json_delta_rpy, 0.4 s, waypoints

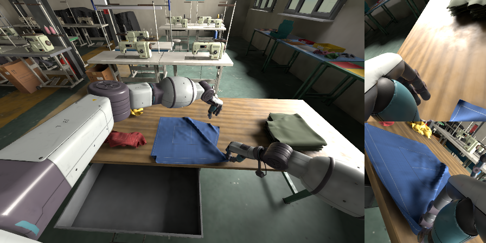R 528 -273 830, 11 8 -99, 77 62 13, 0, tips 22 49 153, 31 62 155, 8 60 154. L 820 -217 901, 0 2 -100, -63 78 1, 38, tips 21 -29 153, 30 -87 155, 6 -88 154. Base. Head 0 45. Camera 184 0 1471, 71 0 -71, 0 -100 0

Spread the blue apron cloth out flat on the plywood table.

{"right": {"position": {"x": -0.1, "y": -0.1, "z": 0.0}, "rotation": {"roll": 0.0, "pitch": 0.0, "yaw": -0.1}, "thumb": {"thumb_x": 4.6, "thumb_y": 36.5, "thumb_z": -17.6}, "index": {"index_x": -3.0, "index_y": -26.7, "index_z": -13.3}, "middle": {"middle_x": -0.5, "middle_y": -11.3, "middle_z": -6.7}}, "left": {"position": {"x": -21.4, "y": -5.0, "z": -20.3}, "rotation": {"roll": 0.0, "pitch": -0.4, "yaw": -4.6}, "grip": 0.28, "thumb": {"thumb_x": 0.1, "thumb_y": -2.1, "thumb_z": 0.0}, "index": {"index_x": 0.0, "index_y": 2.0, "index_z": 0.0}, "middle": {"middle_x": 0.0, "middle_y": 1.0, "middle_z": 0.0}}}
